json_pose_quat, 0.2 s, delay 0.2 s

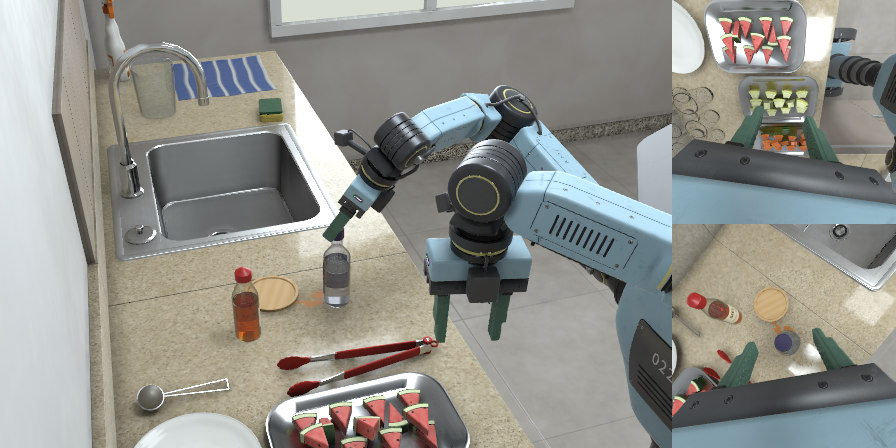R 454 -449 1132, 40 -32 -86, -63 -77 0, 77. L 428 -7 1248, 0 0 -100, -97 23 0, 55. Camera 772 580 1841, -24 -80 -55, -96 29 0
{"right": {"position": [0.454, -0.449, 1.132], "rotation": [0.088, 0.908, -0.324, 0.250], "gripper": 0.077}, "left": {"position": [0.428, -0.007, 1.248], "rotation": [0.002, -0.619, 0.785, 0.000], "gripper": 0.055}}

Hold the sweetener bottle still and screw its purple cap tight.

{"right": {"position": [0.451, -0.456, 1.178], "rotation": [0.061, 0.927, -0.183, 0.322], "gripper": 0.083}, "left": {"position": [0.428, -0.007, 1.249]}}
